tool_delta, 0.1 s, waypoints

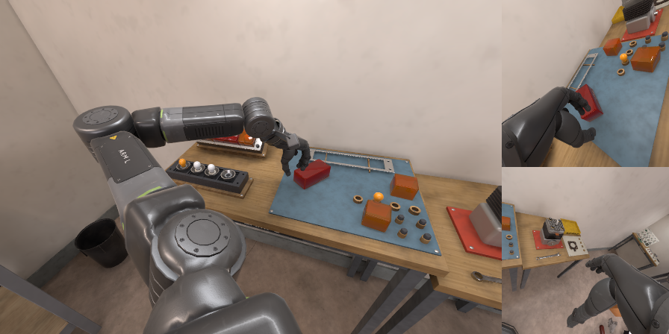R 395 147 2, 0 100 0, 93 0 36, 96, tips 15 -12 123, 21 106 124, 4 106 125, -13 107 122, -28 104 102. L 103 385 484, 3 100 1, -85 4 -53, 34, tips 15 -23 124, 24 -71 126, 6 -71 125, -10 -40 66, -22 -39 59. Base. Head 69 36. Camera 484, -5 61 79, 100 8 0

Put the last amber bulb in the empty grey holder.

R500500500500500500500 L576431509499500518499t500500500i500500500m500500500r500500500l500500500 B500500500 E498500
